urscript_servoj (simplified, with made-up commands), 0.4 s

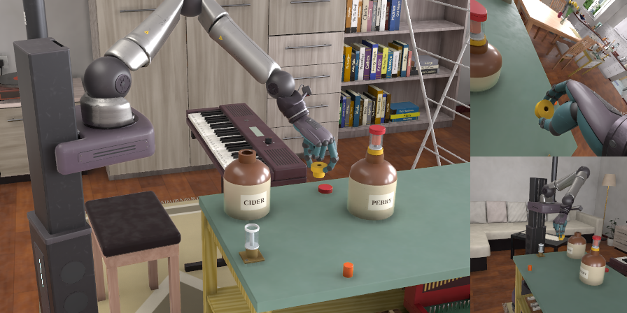R joints -21 63 -57 101 67 19 -3, 542 -244 220, 0 0 -100, 45 -90 0, 34, tips 15 22 124, 25 72 125, 6 71 125, -10 43 56, -22 42 51. Torso joints 846. Base. Camera -494 -1529 927, 48 79 -38, 86 -52 0
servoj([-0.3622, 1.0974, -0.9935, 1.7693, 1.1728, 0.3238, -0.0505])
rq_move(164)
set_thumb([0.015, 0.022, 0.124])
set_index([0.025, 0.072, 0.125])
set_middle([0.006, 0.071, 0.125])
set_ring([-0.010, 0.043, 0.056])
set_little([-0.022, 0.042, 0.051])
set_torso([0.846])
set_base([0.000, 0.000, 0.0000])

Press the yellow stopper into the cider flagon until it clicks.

servoj([-0.8037, 1.1887, -1.2311, 1.9452, 1.0626, 0.5143, 0.3794])
rq_move(203)
set_thumb([0.020, 0.061, 0.108])
set_index([0.022, 0.051, 0.119])
set_middle([0.006, 0.052, 0.118])
set_ring([-0.011, 0.043, 0.055])
set_little([-0.021, 0.041, 0.052])
